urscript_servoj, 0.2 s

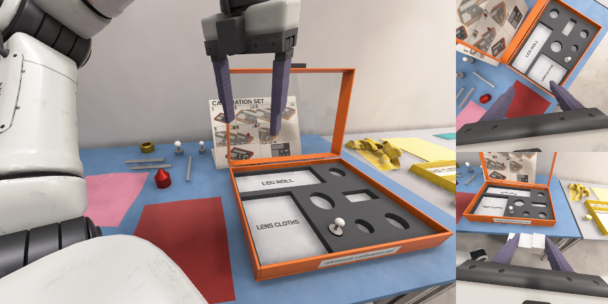R joints 55 76 -21 127 103 -75 2, 431 -220 184, 49 54 -68, 74 -67 0, 67. L joints 158 46 -114 101 129 -103 56, 374 240 300, 22 2 -98, 10 -100 0, 95. Torso joints 244. Base. Head 45 30. Camera 134 64 398, 61 61 -50, 71 -71 0
servoj([0.9529, 1.3233, -0.3666, 2.2109, 1.8020, -1.3118, 0.0323]) # right
rq_move(122) # right
servoj([2.7585, 0.7984, -1.9833, 1.7553, 2.2464, -1.7937, 0.9807]) # left
rq_move(66) # left
set_torso([0.244])
set_base([0.000, 0.000, 0.0000])
set_head([0.7842, 0.5233])

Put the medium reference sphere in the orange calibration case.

servoj([0.9540, 1.3241, -0.3650, 2.2111, 1.8038, -1.3114, 0.0342]) # right
rq_move(142) # right
servoj([2.7981, 0.9473, -1.9905, 1.8524, 2.1717, -1.8367, 0.9649]) # left
rq_move(76) # left
set_base([0.000, 0.000, -0.0004])
